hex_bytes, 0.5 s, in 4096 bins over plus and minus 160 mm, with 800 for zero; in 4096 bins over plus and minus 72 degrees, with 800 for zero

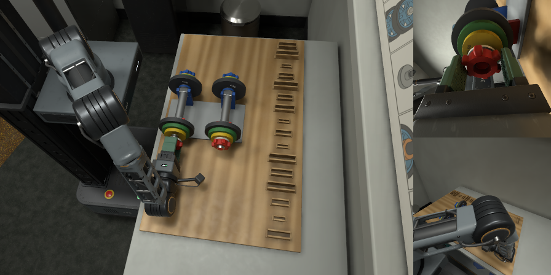R -174 911 445, 14 0 99, 2 100 -1, 57. Base. Camera 1006, -7 89 46, 100 7 0

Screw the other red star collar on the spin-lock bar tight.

80080080080180480E496800800800
